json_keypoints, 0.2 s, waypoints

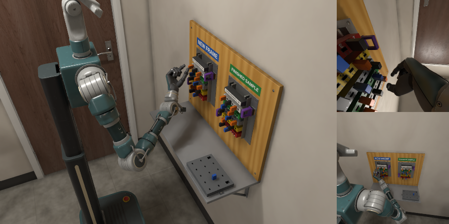R 523 25 1219, 70 8 71, -13 99 1, 11, tips 15 28 125, 15 66 126, 7 43 74, -10 40 66, -22 40 59. Base. Camera 10 -1183 1974, 26 74 -62, 94 -35 -3
{"arm": {"points": [438.9, 14.8, 1133.9, 525.3, 9.2, 1218.4, 521.4, 40.4, 1218.7], "thumb": [15.1, 28.1, 124.6], "index": [15.2, 65.8, 125.9], "middle": [6.6, 43.3, 73.9], "ring": [-10.1, 40.2, 65.7], "little": [-22.0, 39.8, 58.6]}, "base": [0.0, 0.0, 0.000]}

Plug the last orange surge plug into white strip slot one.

{"arm": {"points": [403.2, 12.7, 1134.5, 490.7, -2.2, 1219.0, 484.4, 47.6, 1219.4], "thumb": [15.1, 13.3, 124.6], "index": [15.3, 80.1, 125.9], "middle": [6.5, 43.4, 73.7], "ring": [-10.1, 40.2, 65.9], "little": [-20.9, 39.3, 59.5]}}
